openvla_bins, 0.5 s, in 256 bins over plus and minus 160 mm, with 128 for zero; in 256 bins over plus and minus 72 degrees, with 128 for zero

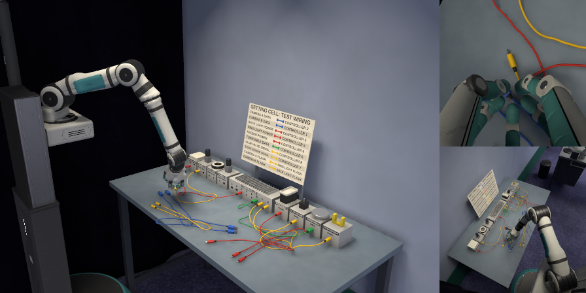R -220 179 2010, -13 53 84, 17 84 -51, 21, tips 0 -19 147, 17 -6 146, 11 15 147, -11 15 146, -18 -6 147. Base. Camera 1748, 0 -94 -34

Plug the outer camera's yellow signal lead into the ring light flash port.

126 135 147 128 134 130 38 128 127 128 130 128 129 129 129 128 128 128 128 126 128 128 128 128 128
